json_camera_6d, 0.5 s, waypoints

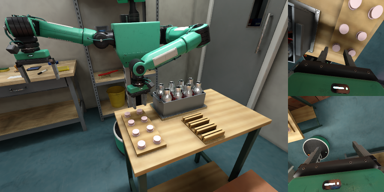R -461 -80 621, 4 88 48, -96 17 -23, 110. L -23 48 740, 4 88 47, -86 27 -44, 52. Base. Camera 466, -4 -88 -48
{"right": {"position": [-0.461, -0.080, 0.621], "rotation": [0.284, 0.450, -0.846, -0.958, 0.169, -0.232], "gripper": 0.110}, "left": {"position": [-0.023, 0.048, 0.740], "rotation": [0.514, 0.392, -0.763, -0.857, 0.271, -0.438], "gripper": 0.052}, "base": [0.000, 0.000, 0.000]}

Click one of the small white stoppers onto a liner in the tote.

{"right": {"position": [-0.461, -0.080, 0.621], "rotation": [0.284, 0.450, -0.847, -0.958, 0.168, -0.232], "gripper": 0.110}, "left": {"position": [-0.024, 0.083, 0.762], "rotation": [0.514, 0.386, -0.766, -0.857, 0.276, -0.435], "gripper": 0.052}, "base": [0.000, 0.000, 0.000]}
